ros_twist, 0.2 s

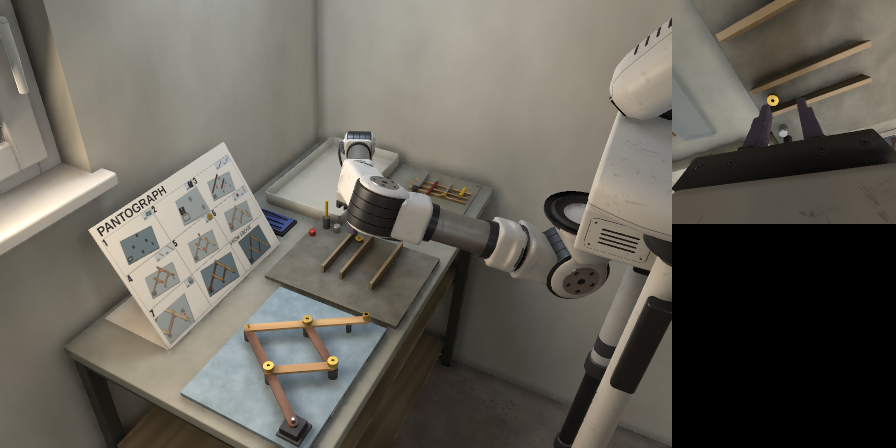R 740 -156 85, -1 0 -100, 16 99 0, 35. Camera 227 890 928, 39 -71 -59, -87 -48 1

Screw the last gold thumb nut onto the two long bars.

twist: {linear: {x: 0.009, y: -0.075, z: -0.067}, angular: {x: 0.02, y: 0.01, z: 0.52}}
gripper: {position: 0.036}
